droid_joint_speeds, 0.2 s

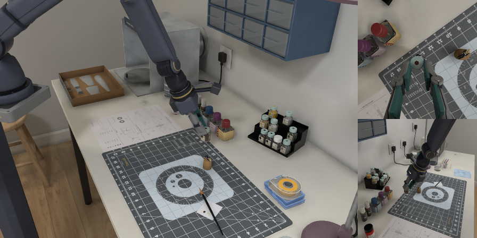R joints -25 53 1 104 -57 -3 -108, 568 235 86, 36 23 -90, 21 -96 -16, 21. Camera 764 -583 614, -27 82 -51, 95 31 -1

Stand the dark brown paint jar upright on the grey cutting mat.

[-0.52, 0.24, -0.69, 0.15, 0.30, -0.60, 0.02, 0.88]
